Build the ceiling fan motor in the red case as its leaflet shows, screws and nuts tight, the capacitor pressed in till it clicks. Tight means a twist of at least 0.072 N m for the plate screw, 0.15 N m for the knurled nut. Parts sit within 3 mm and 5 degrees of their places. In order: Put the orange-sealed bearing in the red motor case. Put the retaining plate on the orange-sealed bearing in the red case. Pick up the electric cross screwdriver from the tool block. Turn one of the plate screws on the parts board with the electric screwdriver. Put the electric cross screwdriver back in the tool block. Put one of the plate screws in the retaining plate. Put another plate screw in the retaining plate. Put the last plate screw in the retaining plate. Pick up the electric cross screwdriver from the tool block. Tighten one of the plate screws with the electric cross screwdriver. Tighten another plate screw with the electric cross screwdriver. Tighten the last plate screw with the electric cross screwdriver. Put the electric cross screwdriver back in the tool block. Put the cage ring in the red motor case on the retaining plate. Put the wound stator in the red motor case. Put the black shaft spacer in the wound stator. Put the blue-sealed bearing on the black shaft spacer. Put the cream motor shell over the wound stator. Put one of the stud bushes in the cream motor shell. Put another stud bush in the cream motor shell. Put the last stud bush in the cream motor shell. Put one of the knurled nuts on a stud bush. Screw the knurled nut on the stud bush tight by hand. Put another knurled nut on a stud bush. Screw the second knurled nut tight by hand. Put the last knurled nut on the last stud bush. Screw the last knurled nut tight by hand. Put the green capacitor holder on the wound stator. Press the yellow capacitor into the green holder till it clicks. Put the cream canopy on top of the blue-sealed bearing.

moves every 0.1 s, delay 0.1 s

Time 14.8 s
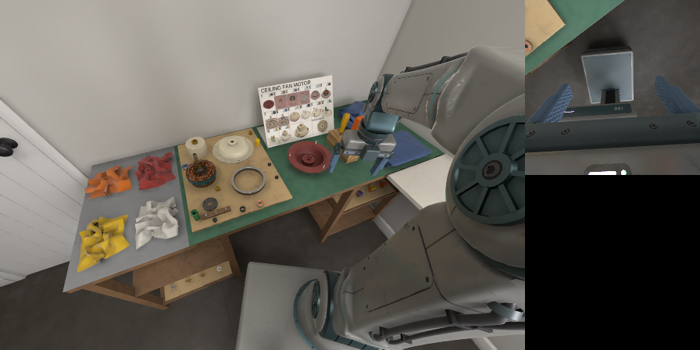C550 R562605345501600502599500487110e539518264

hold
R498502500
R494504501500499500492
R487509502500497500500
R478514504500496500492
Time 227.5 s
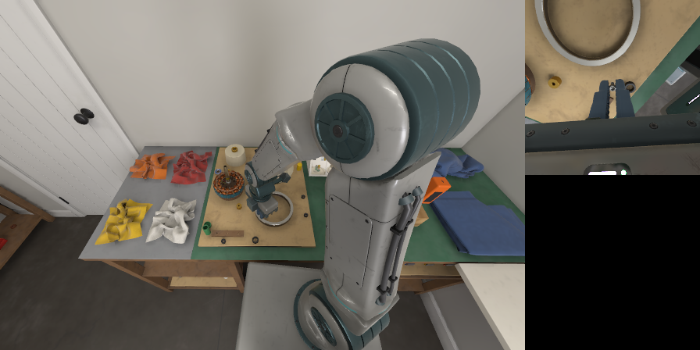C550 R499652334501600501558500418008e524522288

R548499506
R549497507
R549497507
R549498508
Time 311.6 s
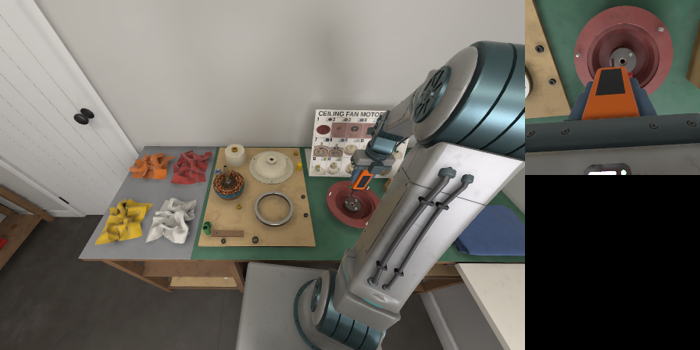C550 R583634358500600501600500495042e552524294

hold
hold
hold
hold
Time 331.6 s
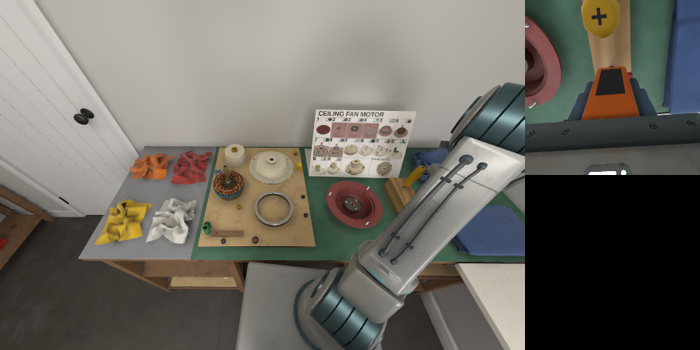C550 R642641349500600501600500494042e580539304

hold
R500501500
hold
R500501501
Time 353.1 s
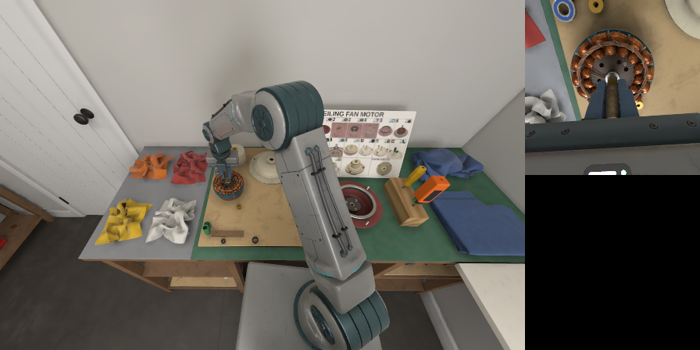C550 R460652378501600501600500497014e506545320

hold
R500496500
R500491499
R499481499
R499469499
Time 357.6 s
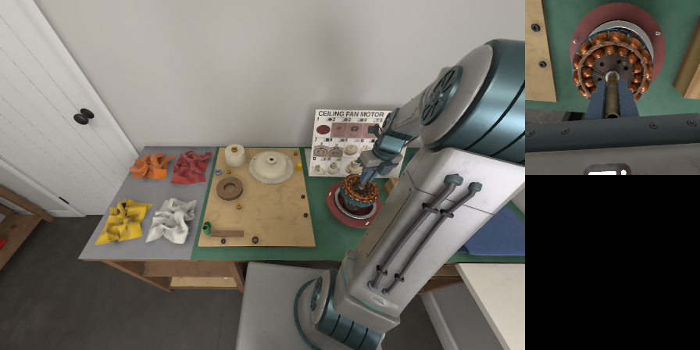C550 R586632355500600502599500515014e552523291

R500515499
R500507499
hold
hold
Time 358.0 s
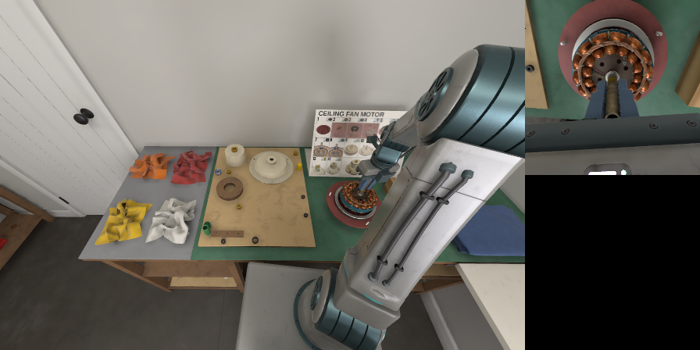C550 R588641355500600501599500515014e555526296

hold
R499495500
hold
R500496500
R501497500
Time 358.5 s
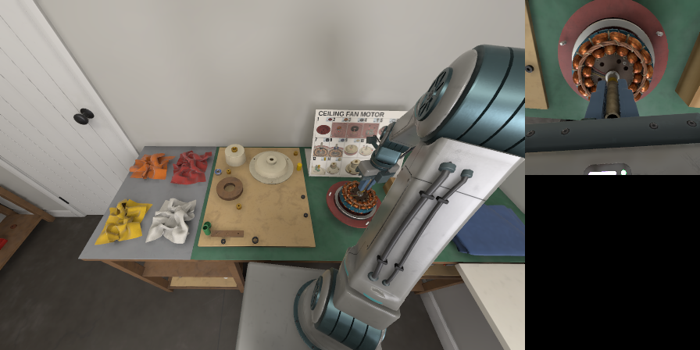C550 R588641355500600501599500515014e555526296

R501499500501500500500
R500501500
R500502499
R500502499
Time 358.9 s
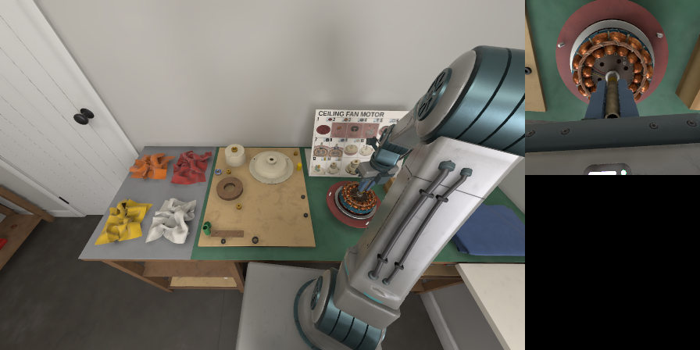C550 R588643355500600502599500515014e555526297

R500500499
R499498500
R499496500
hold
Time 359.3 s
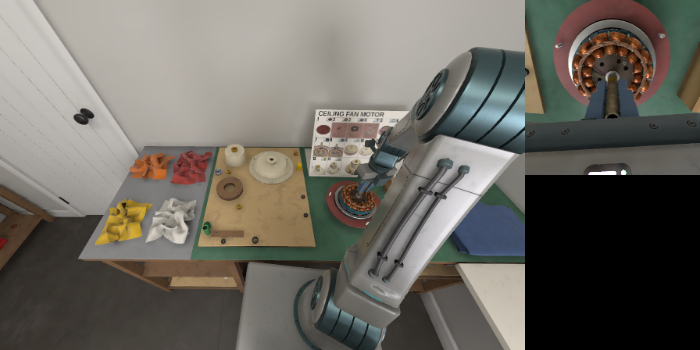C550 R588645355500600502599500515014e556527298

hold
hold
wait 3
R500494499
hold
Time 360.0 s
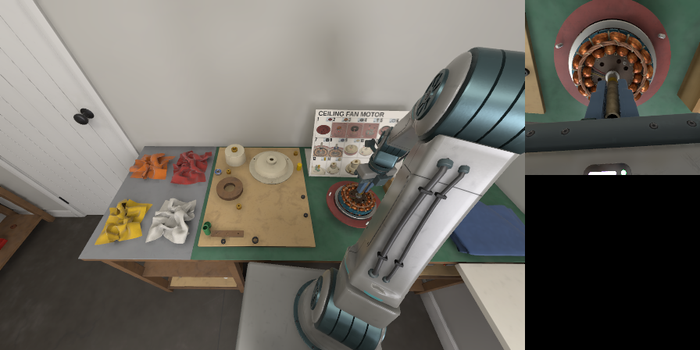C550 R588645355500600502599500515014e556527298

R500495499
hold
R500496500
R500497500
R500498500
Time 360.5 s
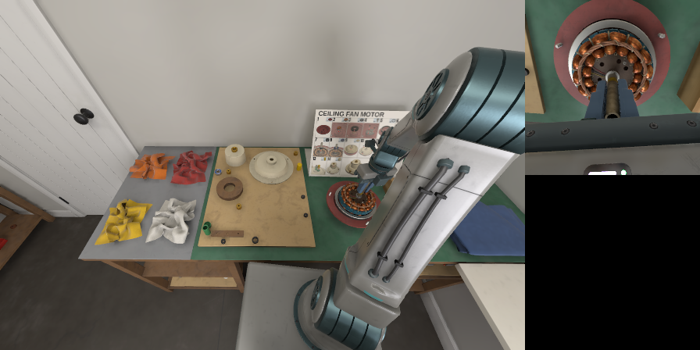C550 R588645355500600502599500515014e556527298

R499499499
R499499499
R500499499
R500498500
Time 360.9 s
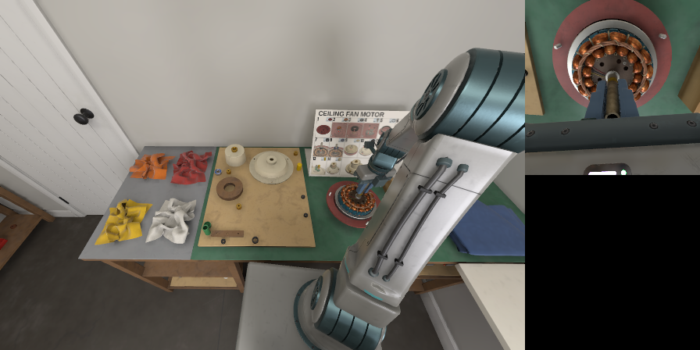C550 R588647355500600502599500515014e556527299

R500498500
R499498499
R500498499
R500498500
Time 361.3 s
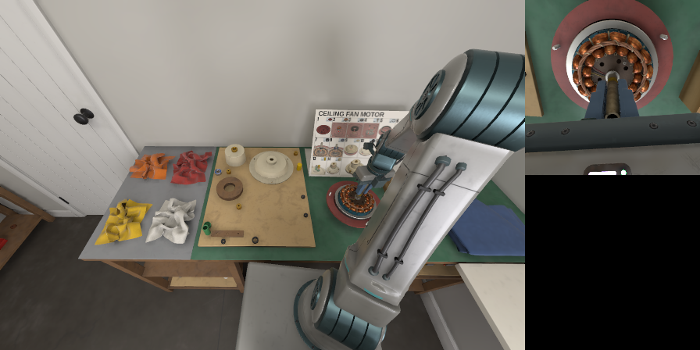C550 R588648355500600502599500515014e557528300

R500498500
R499498500
R499498500
R500499500
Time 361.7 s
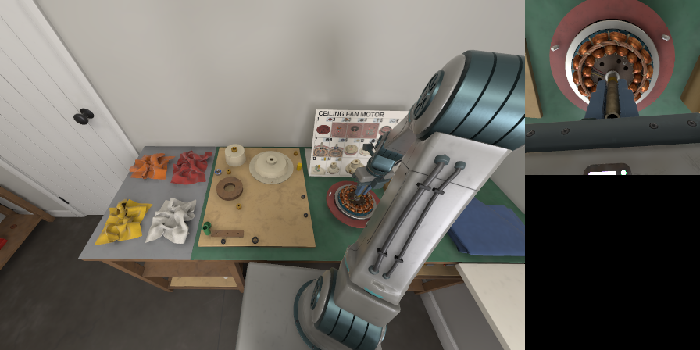C550 R588649355500600502599500515014e557528301

R500499499
R500499499
R500499499
R500499499
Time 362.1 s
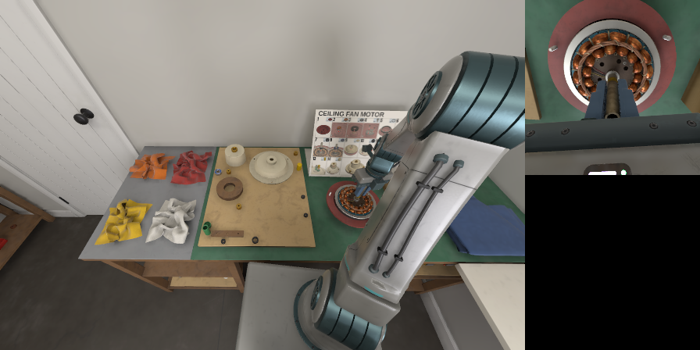C550 R588651355500600502599500515014e558529302

R500500499
R500495500
hold
hold
hold
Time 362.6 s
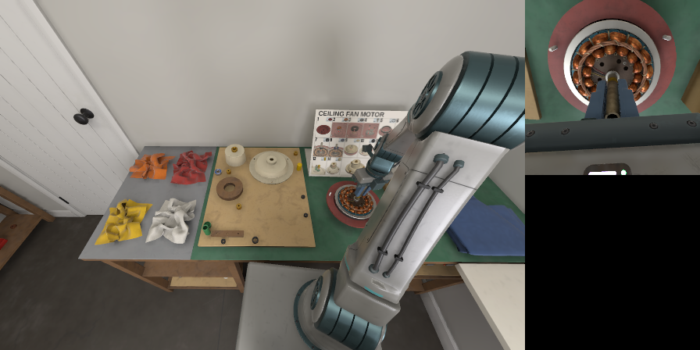C550 R588651355500600502599500515014e558529301

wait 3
R500496499
hold
R500497499
hold
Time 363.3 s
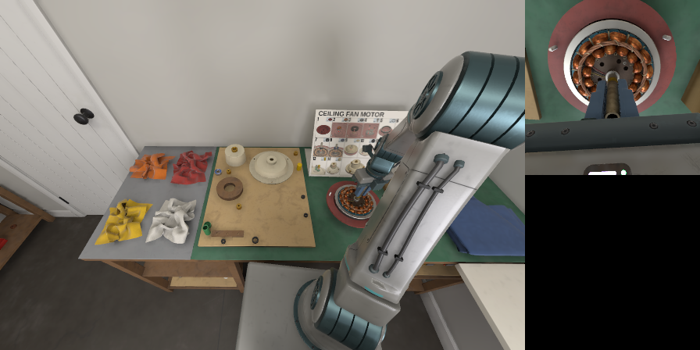C550 R588651355500600502599500515014e558529301

R500498500
hold
R501499499
R500500499
hold
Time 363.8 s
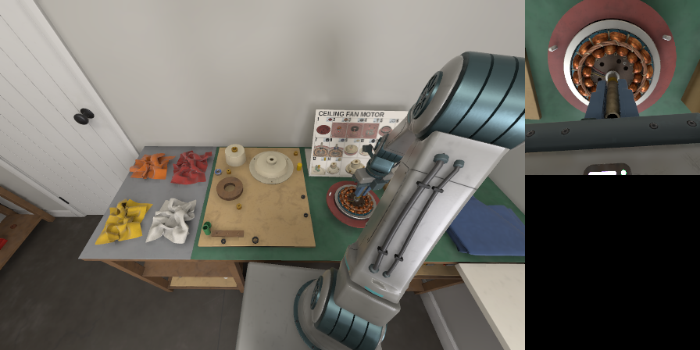C550 R589651355500600502599500515014e558529302

R500500500500500499500
hold
hold
R500495500
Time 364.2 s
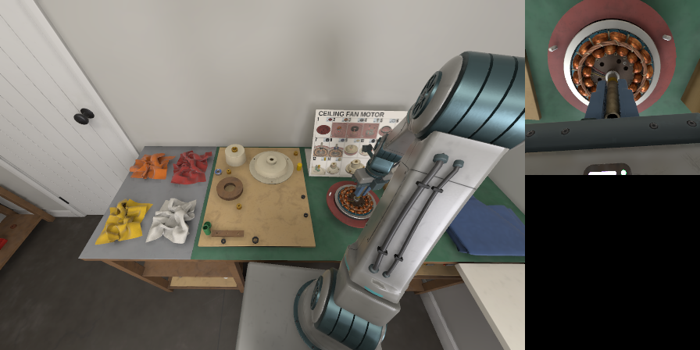C550 R588651355500600502599499515014e558529302

hold
hold
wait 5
R500495499
R500500499500500500522
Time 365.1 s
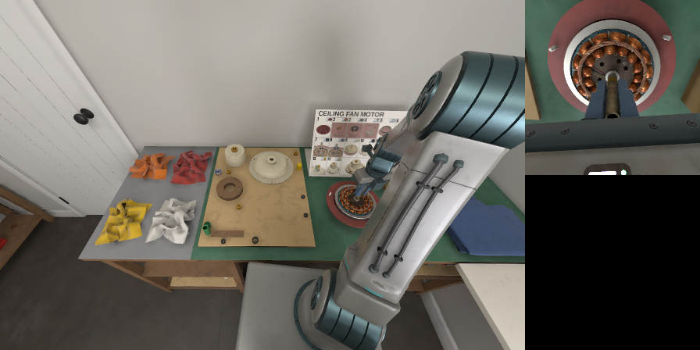C550 R588651355500600502599499515014e558529301

hold
hold
hold
hold
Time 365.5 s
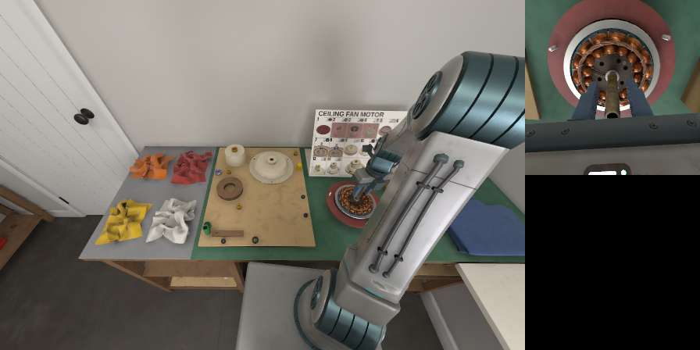C550 R588651355500600502599499515036e558529302

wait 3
R500500500
hold
hold
R500498500
R501493500
R500481500
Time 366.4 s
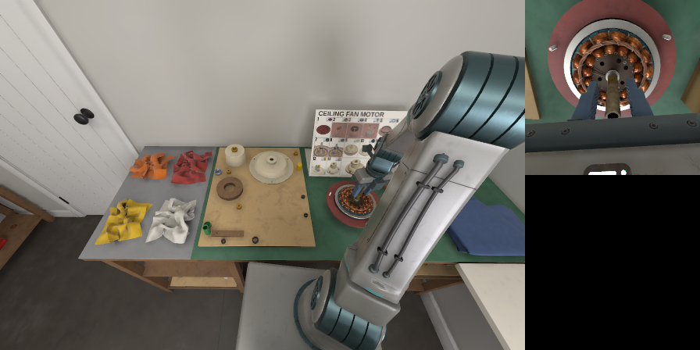C550 R588650355500600502599499515036e558529302

R499468501
R497458501
R493458500
R478472496500501500500
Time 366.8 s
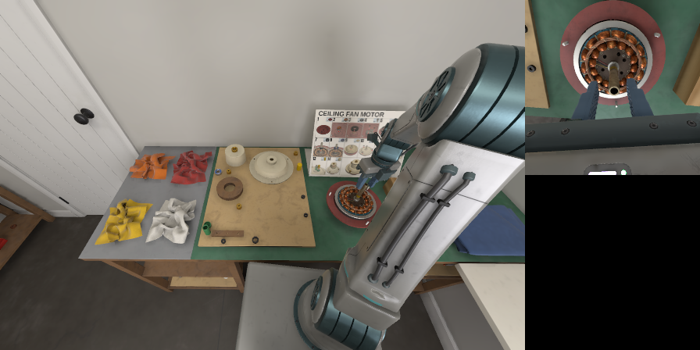C550 R588636356500600502599499515036e554525295

R462489491500503500500
R453498488500509500500
R452501487500514500500
R453503488500516500500
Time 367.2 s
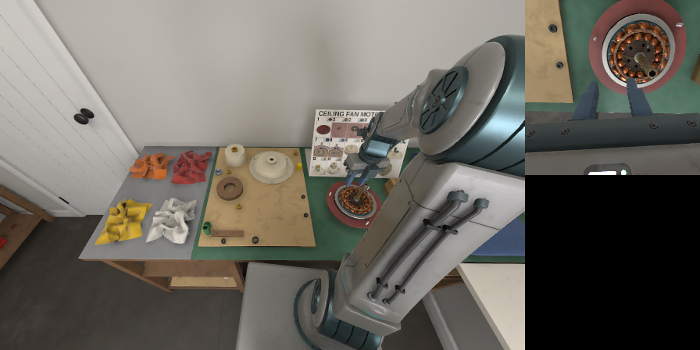C550 R572631352501600503600499506036e547521285

R454505488500516501504
R454503488500516501500
R454501488499516501500
R454501488499516500497
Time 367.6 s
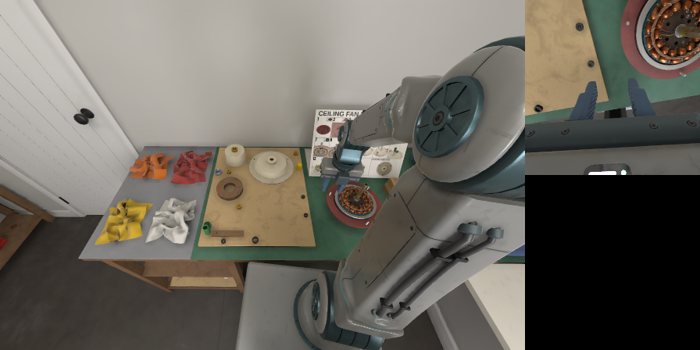C550 R552632347501600502598499482040e541519278

R454504488500516500500
R456508486500516501500
R458512482500517501500
R460514481500517501500
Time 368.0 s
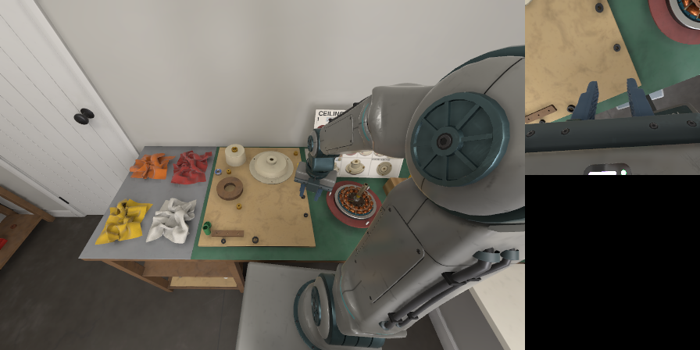C550 R534635341502600502591499459037e538518274

R460515480500516501500
R459516480500516501505
R459517481500516500500
R460518481500517500500
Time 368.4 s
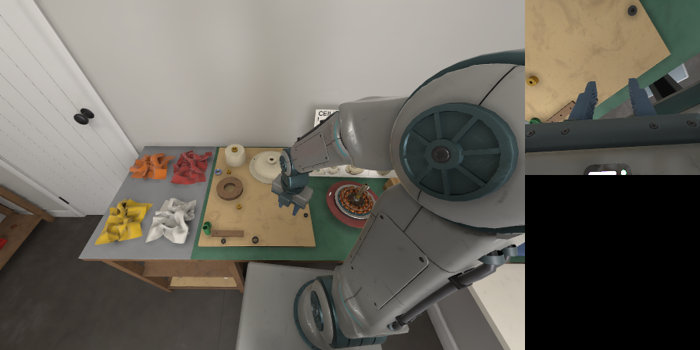C550 R517642333502600501579499439042e535518274

R460519480500517501500
R459519479499516501500
R460520480499514501500
R466528484500509501503
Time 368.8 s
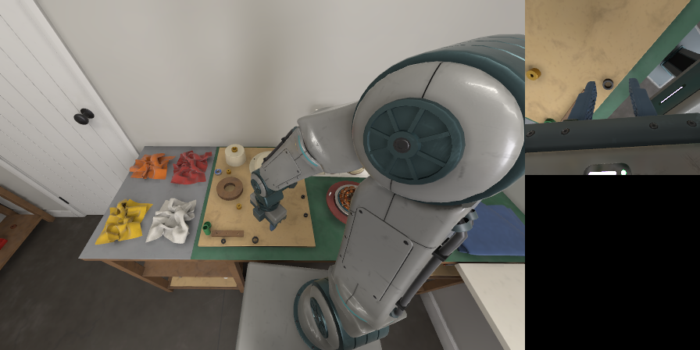C550 R500650324502600500562499422042e530520281

R476535488
R487538493500500500496
R496535497
R500526499
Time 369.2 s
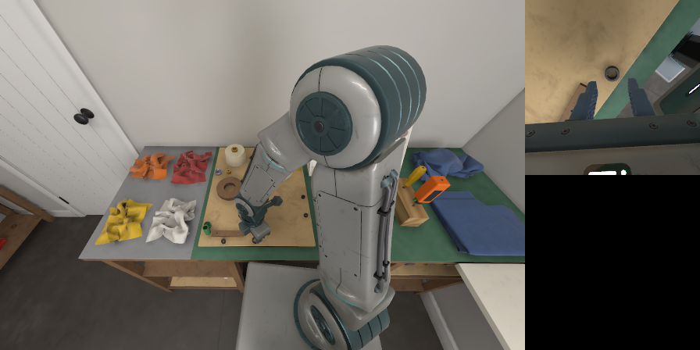C550 R491665319502600500558499419040e519525294

R502516500
R501508501
hold
R500500500
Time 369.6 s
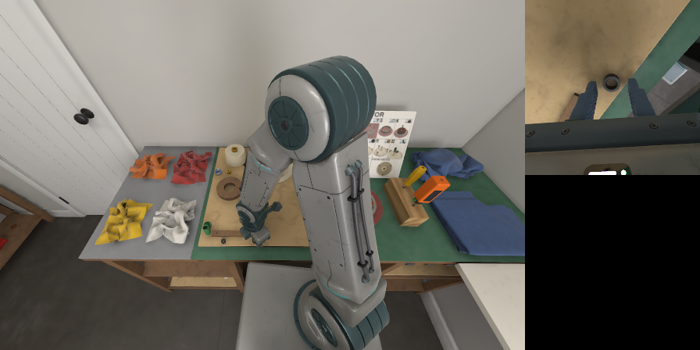C550 R491671320502600500558499419040e512530300

hold
hold
hold
R500502501500500500495
R500505502500500500492
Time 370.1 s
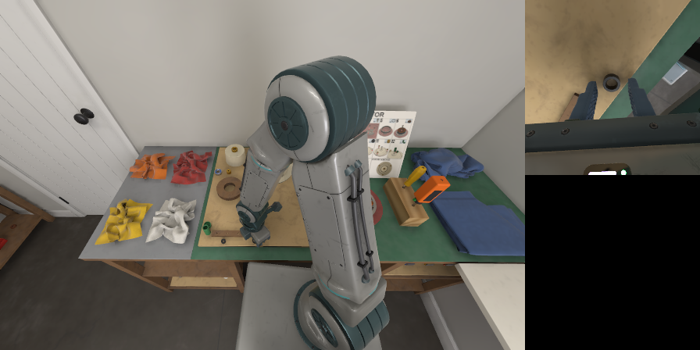C550 R491671320502600501558499419040e512530300

R500506502
R500505501
R501503500
hold
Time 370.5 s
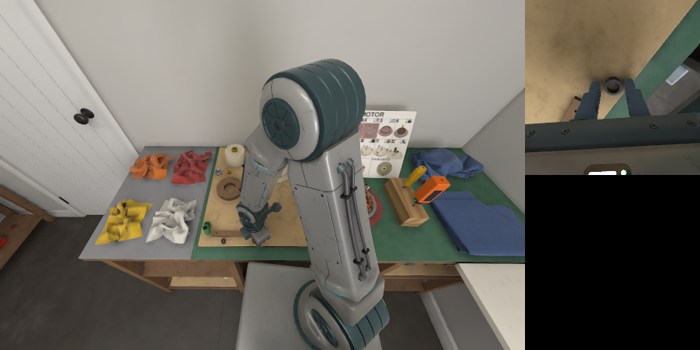C550 R491673320502600500558499419032e511531302

R500500500
hold
R500500500500500500495
hold
hold
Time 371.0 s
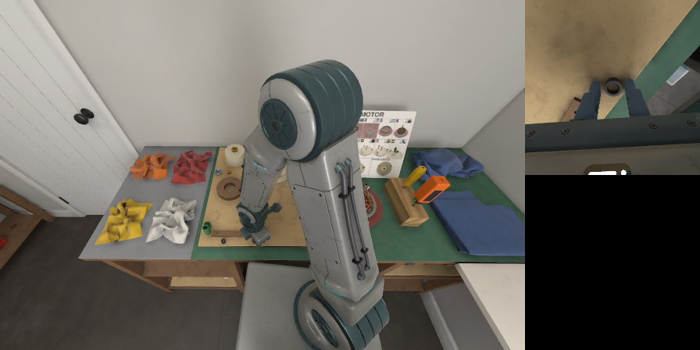C550 R491673320502600500558499419030e510531302

R500500500500500500495
hold
R500500500500500501495
hold
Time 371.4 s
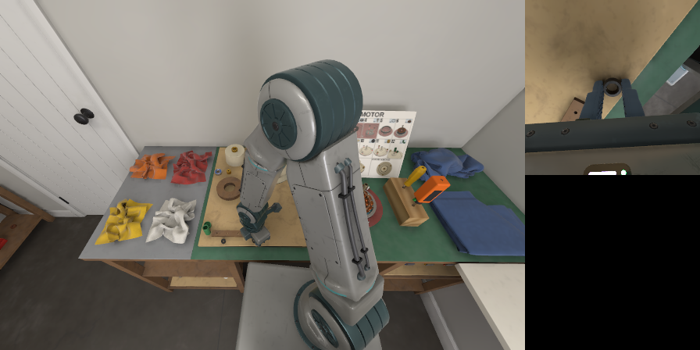C550 R491673320502600500558499419023e510531302

R500500500500500500495
hold
hold
hold
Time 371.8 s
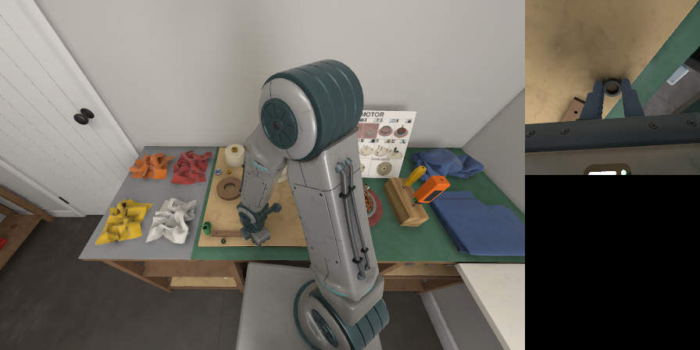C550 R491673320502600500558499419022e511531303

R500495500
R500489499
R501478499
R504469500
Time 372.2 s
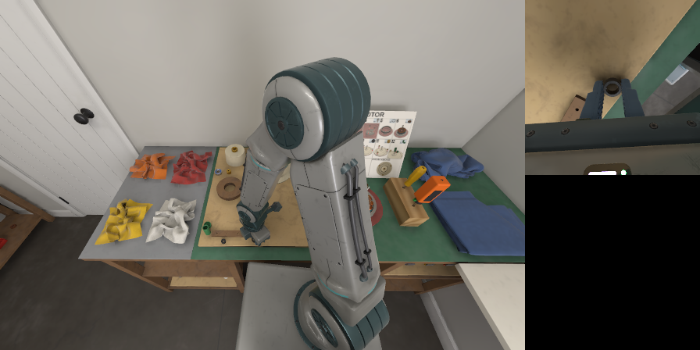C550 R491671320502600501558500419022e512530301

R513464504
R522464508
R529469512
R533475516
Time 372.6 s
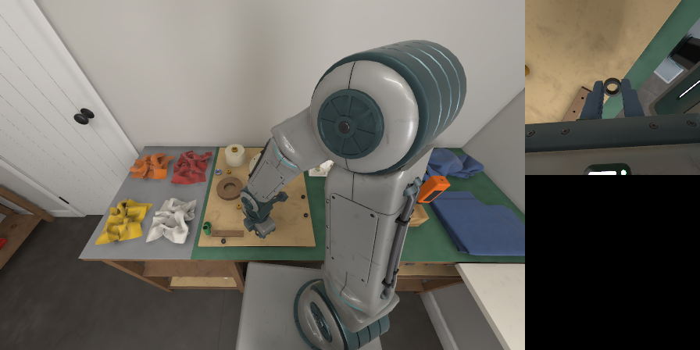C550 R496657322501600501558500419022e525522289

R536478519
R538479519
R540480518
R540481518
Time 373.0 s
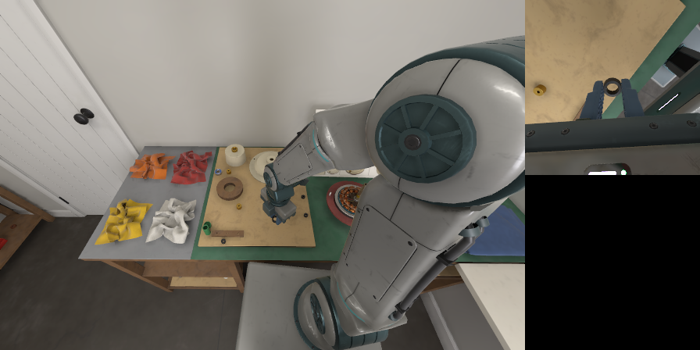C550 R511647329501600500558500419022e533519279

R539481517
R538480516
R538481516
R540484517
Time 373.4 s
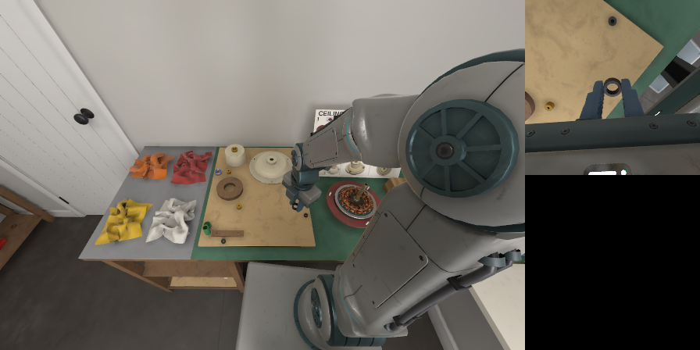C550 R528638336501600500558500419022e536518273

R542487517
R543489516
R543492514
R544495512
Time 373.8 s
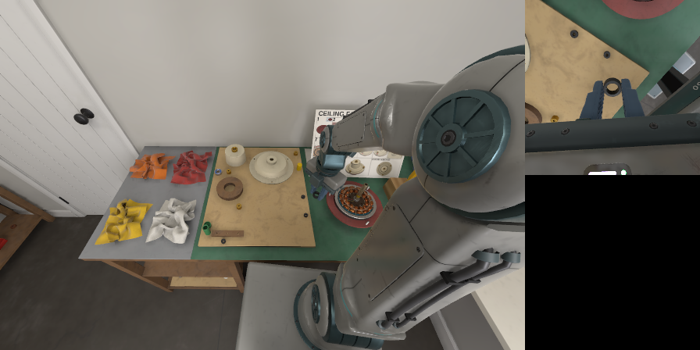C550 R545632343501600500559500419022e539518274

R545497512
R545497512
R544495512
R543493513
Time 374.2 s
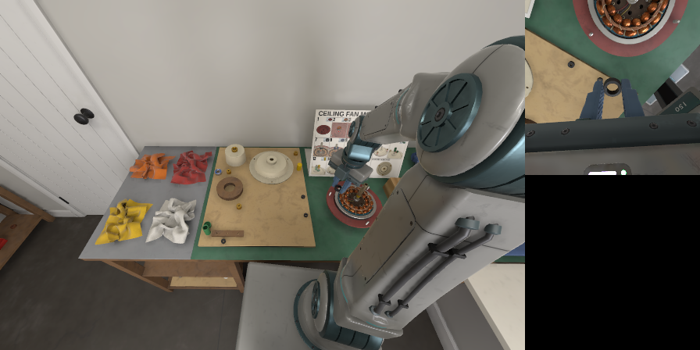C550 R564630348501600500558500419022e543519280

R543493512
R543495511
R538503510
R530511509
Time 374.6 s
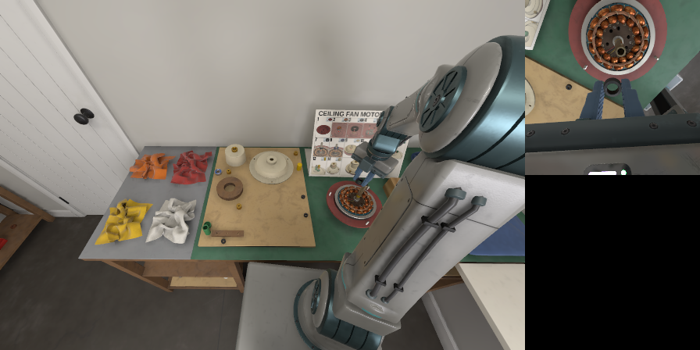C550 R583628353501600500559499419022e548522287

R516514505
R505512502
R499507499
hold
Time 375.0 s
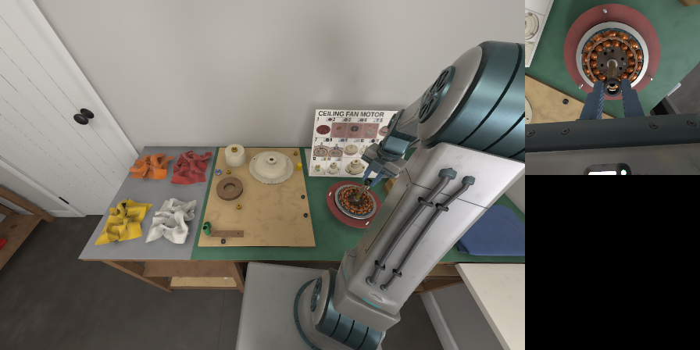C550 R591633356502600500558499419022e552524293

hold
hold
R500501500
R499502500
R499502500
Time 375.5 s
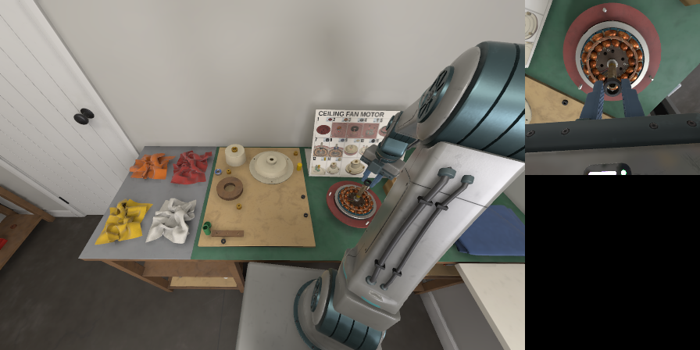C550 R591633356502600501558499419022e552524293

R499502500
R499502500
hold
hold
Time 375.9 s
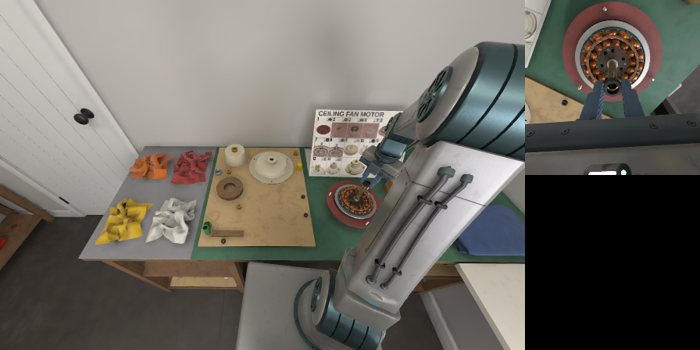C550 R590634356502600500558499419022e553524294

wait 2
R500501500
R500503500
R500505500
R500506500
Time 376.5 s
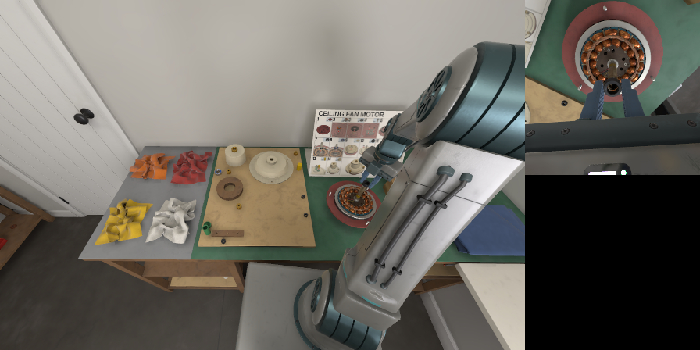C550 R590635356502600500558499419022e553524294

R500506500
R500506500
R500506500
R500506500
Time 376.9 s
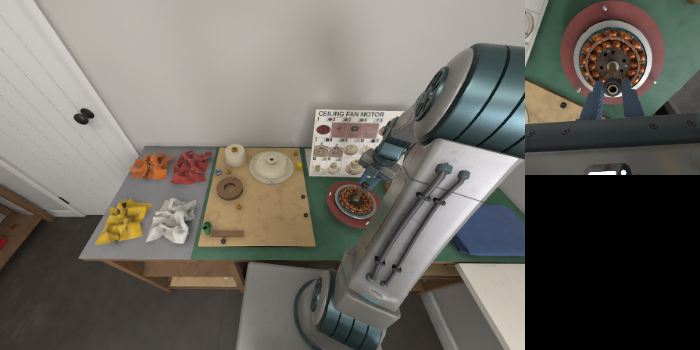C550 R590638356502600500558499419022e553525295

R500505499
R499505499
R499506499
R499506500
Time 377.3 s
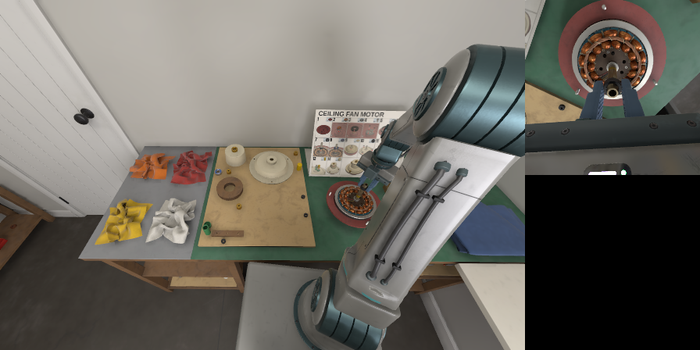C550 R590640355502600500558499419022e554526297

R500505500
R500505500
R500506500
R500507500
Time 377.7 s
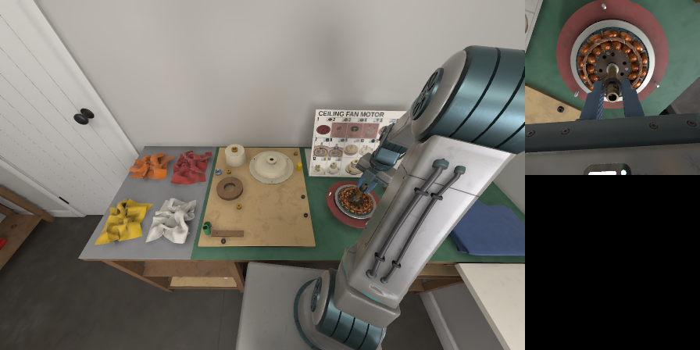C550 R590643355502600500558499419022e554526298

R499507500
R499506500
R499505500
R500505499
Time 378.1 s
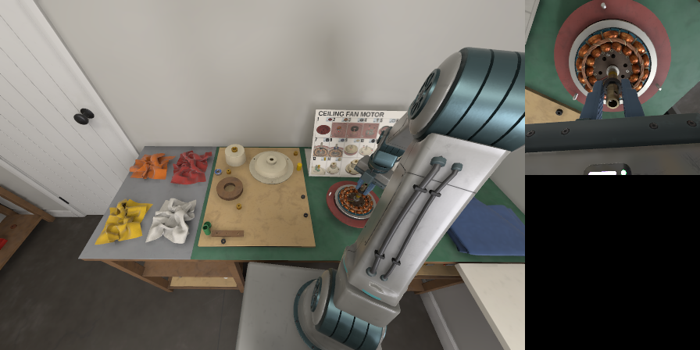C550 R590645355502600501558499419022e555527299

R500506499
R500506500
R500505500
R500505500
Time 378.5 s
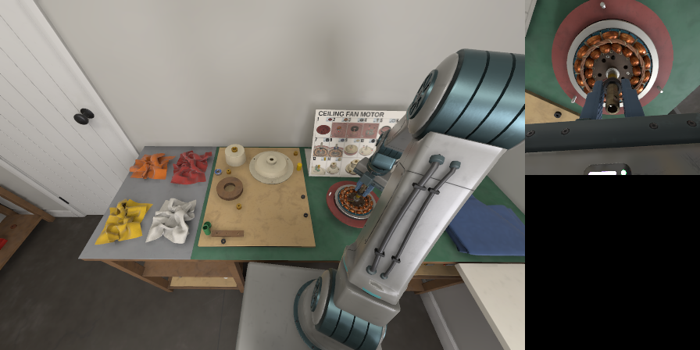C550 R590648355502600501558499419022e556528301

R501505500
R500506500
R500506500
R500506500
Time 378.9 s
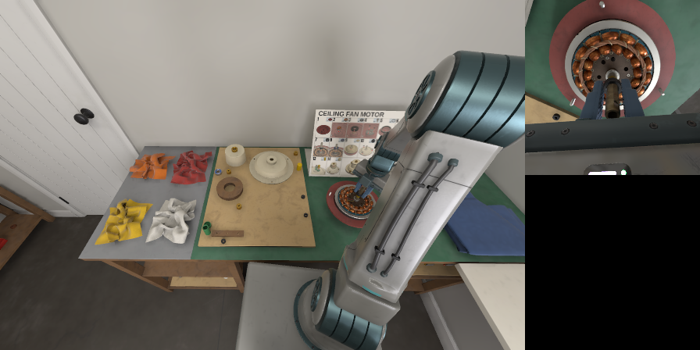C550 R590650355502600500558499419022e556529302

R500506500
R500506500
R500505500
R500505500
